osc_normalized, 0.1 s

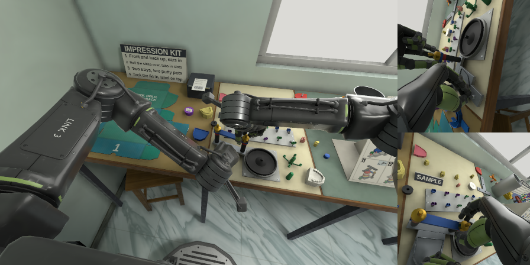R 482 -73 95, -3 -4 -100, 83 -56 0, 30, tips 15 25 124, 24 69 126, 6 69 126, -10 40 64, -22 39 56. L 405 -3 27, 29 32 -90, -77 64 -2, 0, tips 11 -40 123, 22 -43 121, 7 -52 124, -10 -41 61, -22 -40 55. Base. Camera 97 12 561, 63 11 -77, 17 -98 0

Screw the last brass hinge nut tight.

[0.000, 0.000, 0.000, 0.000, 0.000, 0.000, 0.39, 0.000, 0.000, 0.000, 0.000, 0.000, 0.000, 0.000, 0.000, 0.000, 0.000, 0.000, 0.000, 0.000, 0.000, 0.000, 0.000, 0.000, 0.000, 0.000, 0.000, 0.000, 1.00, 0.000, 0.000, 0.000, 0.000, 0.000, 0.000, 0.000, 0.000, 0.000, 0.000, 0.000, 0.000, 0.000, 0.000, 0.000, 0.000, 0.000, 0.000]
